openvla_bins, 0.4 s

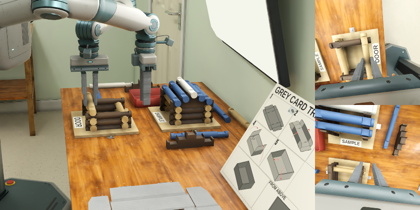R -42 -20 1568, -2 94 33, 23 32 -92, 37. L -239 -11 1632, -2 94 33, -97 5 -22, 23. Base. Camera 620, 2 -94 -33

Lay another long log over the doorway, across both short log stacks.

128 97 117 128 128 128 73 128 131 129 128 128 128 67 128 128 128
